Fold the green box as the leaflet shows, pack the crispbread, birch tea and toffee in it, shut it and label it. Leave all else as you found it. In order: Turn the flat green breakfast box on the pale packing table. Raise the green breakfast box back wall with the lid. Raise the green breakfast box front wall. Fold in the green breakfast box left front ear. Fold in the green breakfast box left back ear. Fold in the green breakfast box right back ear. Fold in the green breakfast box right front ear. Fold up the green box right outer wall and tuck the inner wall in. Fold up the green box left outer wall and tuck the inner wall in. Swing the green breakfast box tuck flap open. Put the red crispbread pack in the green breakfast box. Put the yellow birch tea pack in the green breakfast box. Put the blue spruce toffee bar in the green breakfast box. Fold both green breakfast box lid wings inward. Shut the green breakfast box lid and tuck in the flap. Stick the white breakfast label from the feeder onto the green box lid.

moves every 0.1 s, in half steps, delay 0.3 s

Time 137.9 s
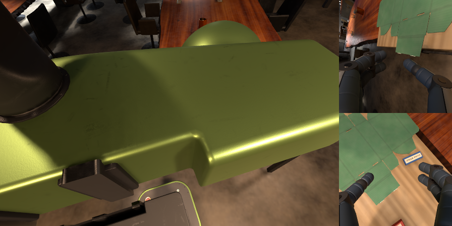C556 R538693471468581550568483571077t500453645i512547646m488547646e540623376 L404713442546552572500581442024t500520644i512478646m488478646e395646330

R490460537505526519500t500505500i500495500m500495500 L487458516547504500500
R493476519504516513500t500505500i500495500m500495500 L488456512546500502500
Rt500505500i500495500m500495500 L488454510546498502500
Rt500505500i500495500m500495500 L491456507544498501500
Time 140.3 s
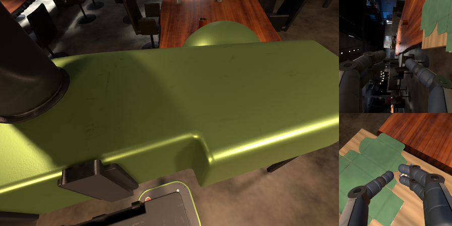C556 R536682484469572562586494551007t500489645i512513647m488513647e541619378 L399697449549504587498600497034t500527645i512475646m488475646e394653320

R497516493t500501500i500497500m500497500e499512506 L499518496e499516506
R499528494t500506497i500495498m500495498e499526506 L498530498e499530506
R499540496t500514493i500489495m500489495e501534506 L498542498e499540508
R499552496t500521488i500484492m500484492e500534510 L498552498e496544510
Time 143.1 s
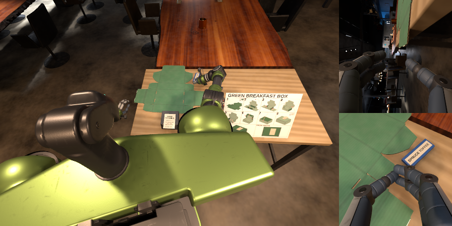C556 R536737484469572562586494551000t500497644i512505646m488505646e541670379 L399751449549504587498600497034t500527645i512475646m488475646e393705321

Le499506506
hold
L498500498
hold
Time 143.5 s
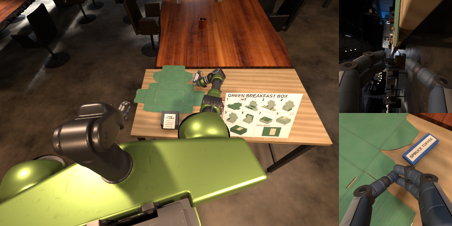C556 R536740484468572562586494551000t500497644i512505646m488505646e541677378 L399755449549504587498600497034t500527645i512475646m488475646e394710320

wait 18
R499504496496512501500
R497512495493524505500
R497518495491534507500
R497518495490536509500
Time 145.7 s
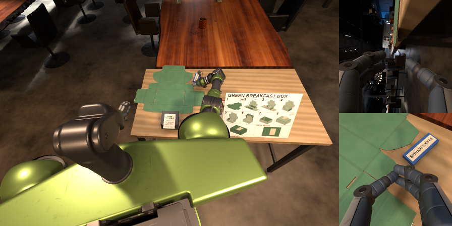C556 R536740483469572562586494550000t500497644i512505646m488505646e540678378 L399755449549504587498600497034t500527645i512475646m488475646e394710320

R497520495490538509500
R497522493492538509500
R497524493493536507500
R497524495493530505500
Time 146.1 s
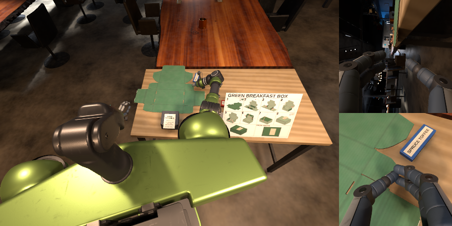C556 R536744483477574563594500534000t500497644i512505646m488505646e537687373 L399755449549504587498600497034t500527645i512475646m488475646e394710320

R497524495495520503500
R497522495
R497514495
hold
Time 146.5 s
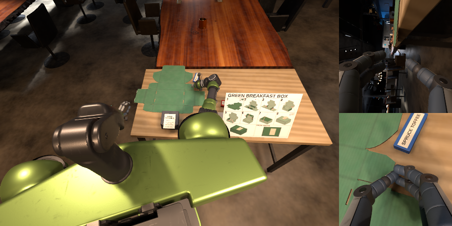C556 R536748483486576563599505516000t500497644i512505646m488505646e535692369 L399755449549504587498600497034t500527645i512475646m488475646e394710320

hold
hold
hold
hold
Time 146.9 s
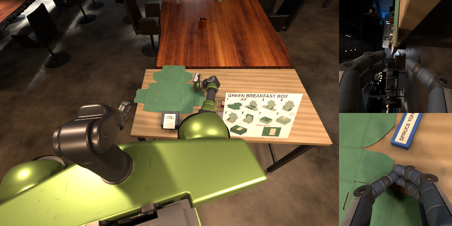C556 R536750483488577563599505512000t500497644i512505646m488505646e534693368 L399755449549504587498600497034t500527645i512475646m488475646e394710321

hold
L500500500
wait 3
R490502488 L505496507
R481498481 L510496516
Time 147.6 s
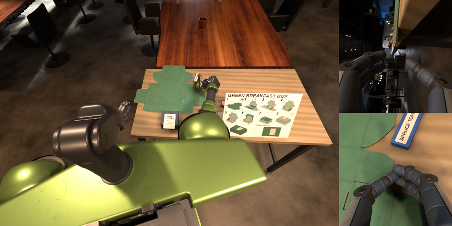C556 R536750483488577563599505512000t500497644i512505646m488505646e534693368 L399755449549504587498600497034t500527645i512475646m488475646e394710321

R469498479 L514496525
R460498483 L514496527
R453498492 L514498525
R448498497 L514496525
R445500501t500502499m500498499 L516498525
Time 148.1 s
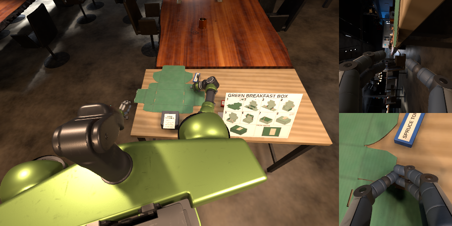C556 R533750481488577563599505512000t500497644i512505646m488505646e533696365 L401755451549504587498600497034t500527645i512475646m488475646e394709323

R447500503 L514496525
R461500502 L510498516
hold
Rt500501500
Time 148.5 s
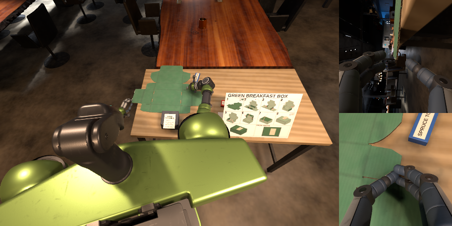C556 R525750480488577563599505512000t500497644i512505646m488506646e529699364 L403755456549503587498600497034t500527645i512475646m488475646e394705329

L500496498
R498498498
hold
Ri500498499
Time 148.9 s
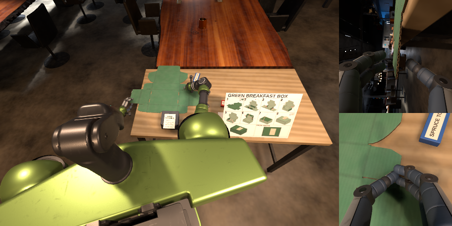C556 R521750481488577563599505512000t500497644i512505646m488506646e527700363 L404755459549504587498600497034t500527645i512475646m488475646e394703332

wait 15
L500498490t500495500i500505500m500505500
L501496484
Lt500495500
L500496490t500495500i500505500m500505500
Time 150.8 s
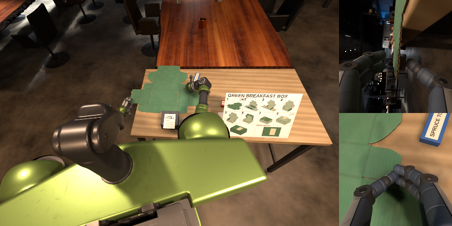C556 R521750481488577563599505512000t500497645i512505646m488505646e527699363 L405755458549504587498600497032t500526645i512476646m488476646e394703331

Lt500495500
Lt500495500i500505500m500505500
Lt500495500i500505500m500505500
Lt500495500i500505500m500505500
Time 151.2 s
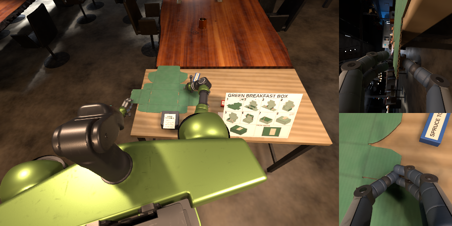C556 R521750481488577563599505512000t500497645i512505646m488506646e527699363 L405755457549504587498600497021t500520645i512481646m488481646e395705329

Lt500495500i500505500m500505500
Lt500495500i500505500m500505500
Lt500495500i500505500m500505500
Lt500495500i500505500m500505500
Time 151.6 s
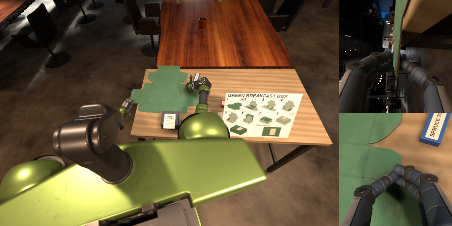C556 R521750481488577563599505512000t500497645i512505646m488505646e527699363 L405755457549504587498600497009t500514646i512487647m488487647e395705329

Lt500497500i500505500m500505500
Lt500495497i500503498m500504498
Lt500486493i500509495m500510495
Lt500478487i500515491m500516491
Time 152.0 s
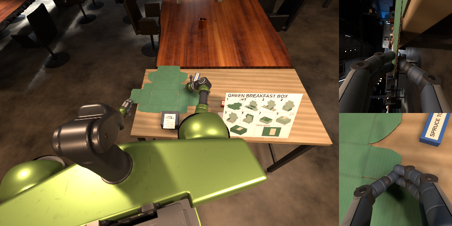C556 R521750481488577563599505512000t500497645i512505646m488506646e527699363 L405755457549504587498600497000t500509646i512492647m488492647e395705329

Lt500477487i500517492m500517491
Li500517492m500517491
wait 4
R499496496
hold
hold
hold
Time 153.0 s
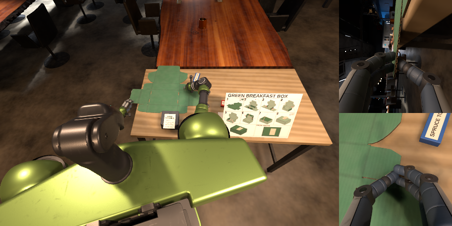C556 R521750481488577563599505512000t500497645i512505646m488505646e527700363 L405755457549504587498600497000t500507645i512493646m488493646e395705329

R498498498
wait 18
B501501499
B503507497
B506515493
B509523489
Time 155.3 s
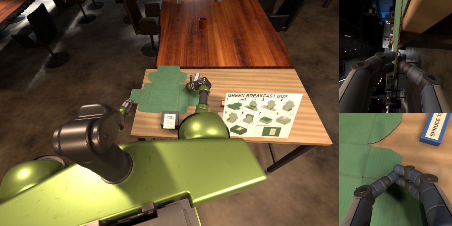C556 R521750481488577563599506512000t500497645i512505646m488505646e527700363 L405755457549504587498600497000t500507645i512493646m488493646e394705329

B513531486
B516538482
B520545479
B522550476
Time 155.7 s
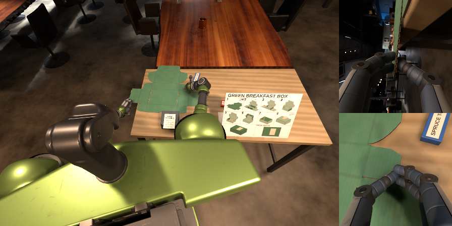C556 R518750480490577563599506509000t500497645i512505646m488506646e520700363 L402754459551504586498600497000t500507645i512493646m488493646e387705332

B524555474
B526559471
B527563470
B528564469
